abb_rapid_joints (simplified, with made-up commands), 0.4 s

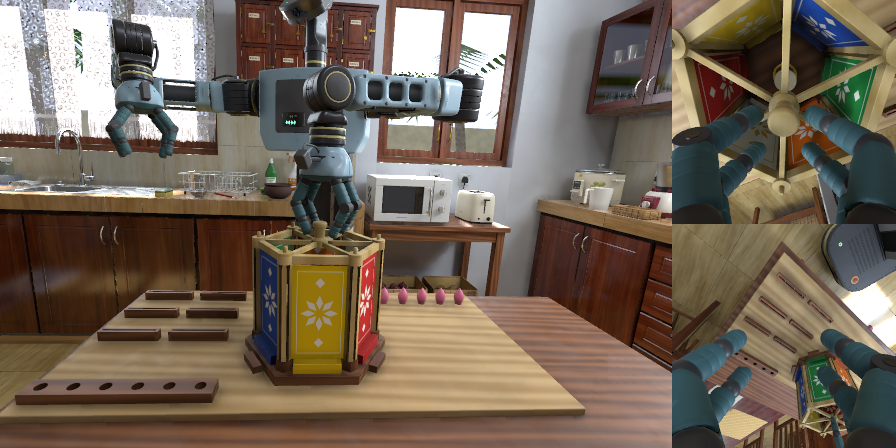R joints 83 69 -72 116 -86 92 81, 444 -257 343, 10 14 -99, -82 57 0, 60, tips 19 -38 131, 19 38 131, -19 38 131, -19 -38 131. L joints 81 35 -88 88 -98 87 -51, 519 148 227, 1 1 -100, -24 -97 -1, 33, tips 19 24 131, 19 -24 131, -19 -24 131, -19 24 131. Torso joints 819. Base. Camera 1070 273 347, -96 -18 -20, -20 98 4
T_ROB_R: MoveAbsJ [82.8,69.0,-71.9,115.5,-86.1,91.8,81.1], v10, fine, tool0;
T_ROB_R: g_MoveTo 60.1;
T_ROB_R: Set_thumb [18.9,-38.3,130.8];
T_ROB_R: Set_index [18.6,38.1,130.9];
T_ROB_R: Set_middle [-18.6,38.4,130.6];
T_ROB_R: Set_ring [-18.6,-38.2,130.8];
T_ROB_L: MoveAbsJ [80.8,35.2,-87.7,87.7,-98.2,86.6,-51.2], v10, fine, tool0;
T_ROB_L: g_MoveTo 32.7;
T_ROB_L: Set_thumb [18.6,24.4,130.8];
T_ROB_L: Set_index [18.6,-24.5,131.3];
T_ROB_L: Set_middle [-18.6,-24.0,130.7];
T_ROB_L: Set_ring [-18.6,24.4,131.3];
Set_torso [818.8];
Set_base [0.0,0.0,0.0];

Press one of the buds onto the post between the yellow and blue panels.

T_ROB_R: MoveAbsJ [82.8,69.1,-71.9,115.6,-86.2,91.8,81.2], v10, fine, tool0;
T_ROB_R: g_MoveTo 60.8;
T_ROB_R: Set_thumb [19.0,-38.8,130.7];
T_ROB_R: Set_index [18.6,38.8,130.7];
T_ROB_R: Set_middle [-18.6,39.2,130.3];
T_ROB_R: Set_ring [-18.6,-39.0,130.6];
T_ROB_L: MoveAbsJ [84.3,38.4,-85.3,92.0,-95.2,91.1,-50.5], v80, fine, tool0;
T_ROB_L: g_MoveTo 32.9;
T_ROB_L: Set_thumb [18.6,24.9,130.9];
T_ROB_L: Set_index [18.6,-25.0,131.4];
T_ROB_L: Set_middle [-18.6,-23.6,130.7];
T_ROB_L: Set_ring [-18.6,24.3,131.3];
Set_base [0.0,0.1,0.0];
